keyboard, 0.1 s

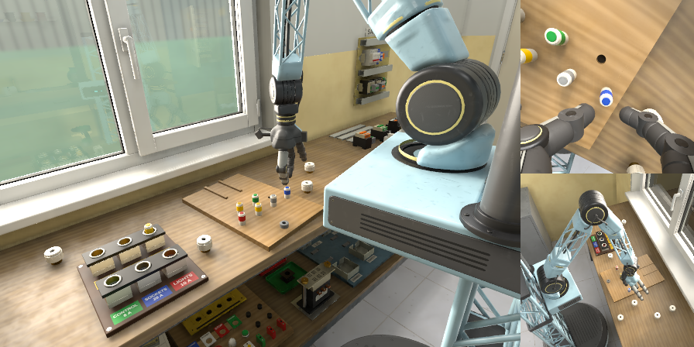R 67 442 949, 0 100 0, 33 0 94, 29, tips 0 -27 176, 30 125 157, 0 25 178, -30 125 157. Camera 544, -2 41 91, 100 5 0

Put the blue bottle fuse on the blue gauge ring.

> f11 s1
